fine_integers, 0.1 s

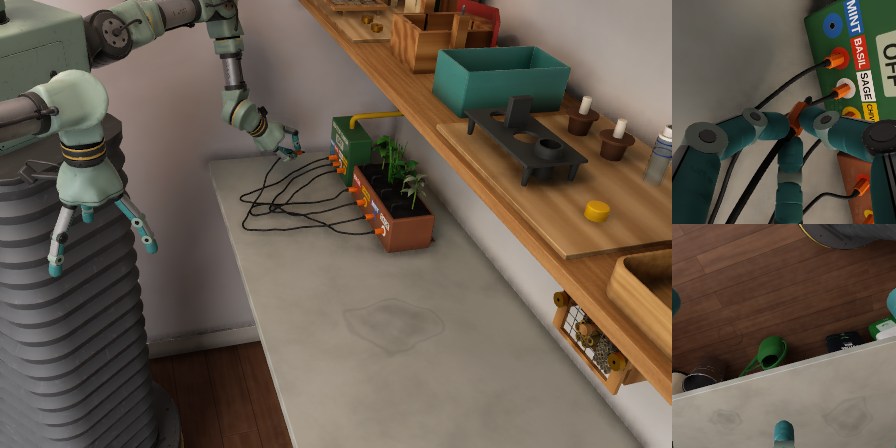R 385 -121 1151, 0 0 -100, 0 100 0, 142, tips 0 -82 147, 71 41 147, -71 41 147. L 181 731 890, 28 67 -69, 27 64 72, 10, tips 0 21 147, 9 0 143, -9 0 143. Base. Camera 1094 -659 1765, -39 73 -56, 86 51 7
38488,-12144,115113,14,-31390,-1,14210,0,-8183,14668,7070,4080,14674,-7071,4081,14674,18145,73088,88951,5441,26995,11576,990,0,2101,14693,854,20,14297,-930,4,14303,0,0,0

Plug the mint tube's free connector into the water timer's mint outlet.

38500,-12144,115113,15,-31401,7,14210,0,-8180,14669,7068,4079,14675,-7068,4079,14675,17752,77586,88438,7432,25961,11177,1136,0,1814,14598,-1159,506,12979,1062,312,13104,0,2,3
